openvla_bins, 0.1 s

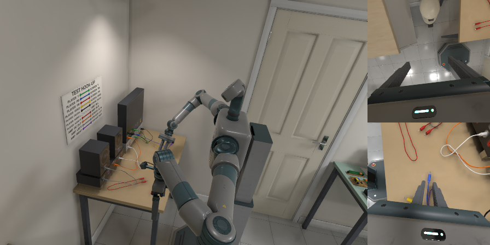R -188 256 1786, -37 93 -6, -87 -32 38, 24. L -113 372 1003, -13 88 46, 16 -44 88, 128. Base. Camera 1918, 13 -88 -46

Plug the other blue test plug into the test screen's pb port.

124 135 126 128 129 128 48 128 128 128 128 128 128 255 128 128 128
